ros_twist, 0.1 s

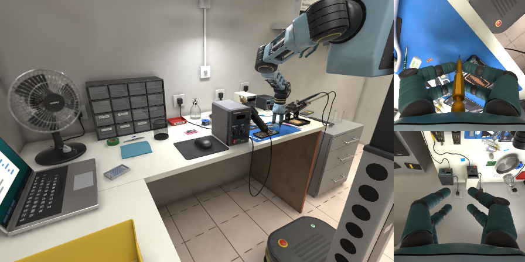R 475 -218 1172, 57 0 -82, 0 100 0, 30, tips 18 -23 131, 19 23 131, -19 23 131, -19 -23 131. L 429 -45 786, 0 0 -100, -67 74 0, 7, tips 19 11 109, 19 -12 109, -19 -7 108, -19 7 108. Base. Camera -335 847 1214, 83 -41 -39, -45 -89 -2

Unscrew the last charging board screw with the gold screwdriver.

right_twist: {linear: {x: 0.000, y: 0.000, z: 0.000}, angular: {x: 0.00, y: 0.00, z: 0.00}}
right_gripper: {position: 0.030}
right_thumb: {thumb_x: 0.000, thumb_y: 0.000, thumb_z: 0.000}
right_index: {index_x: 0.000, index_y: 0.000, index_z: 0.000}
right_middle: {middle_x: 0.000, middle_y: 0.000, middle_z: 0.000}
right_ring: {ring_x: 0.000, ring_y: 0.000, ring_z: 0.000}
left_twist: {linear: {x: 0.000, y: 0.000, z: 0.000}, angular: {x: 0.00, y: 0.00, z: 0.00}}
left_gripper: {position: 0.014}
left_thumb: {thumb_x: 0.000, thumb_y: 0.000, thumb_z: 0.000}
left_index: {index_x: 0.000, index_y: -0.011, index_z: 0.000}
left_middle: {middle_x: 0.000, middle_y: 0.000, middle_z: 0.000}
left_ring: {ring_x: 0.000, ring_y: 0.000, ring_z: 0.000}
cmd_vel: {linear: {x: 0.000, y: 0.000}, angular: {z: 0.00}}
